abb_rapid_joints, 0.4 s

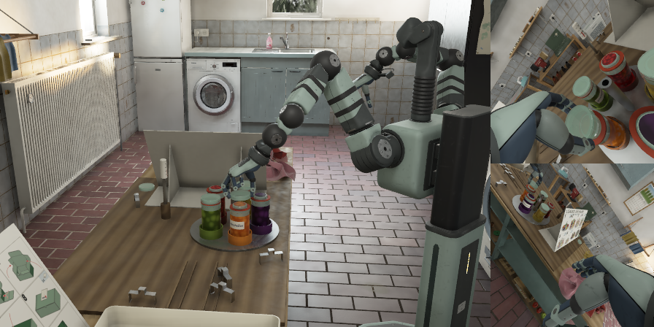R joints 154 40 81 118 57 -36 -39, 353 -58 333, 0 -1 -100, 63 78 -1, 81, tips 13 -10 103, 18 89 104, 3 90 105, -11 90 102. L joints 151 8 -86 124 -42 -3 -6, 261 572 171, 0 0 -100, -61 -79 0, 54, tips 13 -5 105, 20 -72 106, 5 -71 105, -8 -36 47. Torso joints 636. Base. Camera -816 1450 720, 73 -61 -31, -64 -77 0
T_ROB_R: MoveAbsJ [154.4,40.1,81.0,118.4,57.4,-36.2,-39.2], vmax, fine, tool0;
T_ROB_R: g_MoveTo 80.6;
T_ROB_R: Set_thumb [12.5,-10.4,103.3];
T_ROB_R: Set_index [17.7,89.0,104.3];
T_ROB_R: Set_middle [3.3,89.6,105.3];
T_ROB_R: Set_ring [-10.5,89.9,102.2];
T_ROB_L: MoveAbsJ [151.2,7.7,-86.3,123.9,-42.1,-2.9,-5.5], vmax, fine, tool0;
T_ROB_L: g_MoveTo 53.6;
T_ROB_L: Set_thumb [12.9,-5.2,104.5];
T_ROB_L: Set_index [20.2,-71.8,105.6];
T_ROB_L: Set_middle [5.3,-71.1,105.1];
T_ROB_L: Set_ring [-8.2,-35.9,47.2];
Set_torso [636.0];
Set_base [0.0,0.0,0.0];

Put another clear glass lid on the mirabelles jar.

T_ROB_R: Set_thumb [12.5,-10.3,103.3];
T_ROB_R: Set_index [17.8,89.0,104.3];
T_ROB_L: MoveAbsJ [150.7,8.3,-85.7,124.2,-41.9,-1.6,-5.6], vmax, fine, tool0;
T_ROB_L: g_MoveTo 39.0;
T_ROB_L: Set_thumb [13.0,-18.2,103.5];
T_ROB_L: Set_index [19.1,-64.5,105.3];
T_ROB_L: Set_middle [5.3,-66.4,104.7];
T_ROB_L: Set_ring [-8.2,-36.0,47.2];
Set_base [0.0,0.1,0.0];
